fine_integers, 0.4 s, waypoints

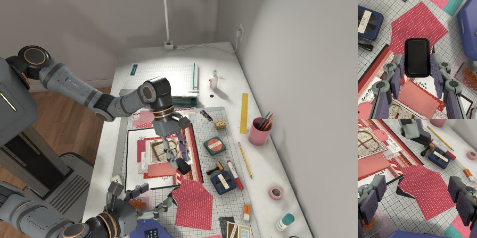R 687 90 140, 20 87 -45, 96 -8 28, 84. L 685 219 148, 50 -32 -80, -29 -94 20, 36. Camera 890 -70 743, -37 54 -75, 85 53 -4
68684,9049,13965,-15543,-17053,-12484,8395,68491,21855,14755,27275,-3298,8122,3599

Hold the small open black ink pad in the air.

68074,7875,14043,-16230,-13060,-12737,8395,68657,15463,16289,26866,-3018,7943,0
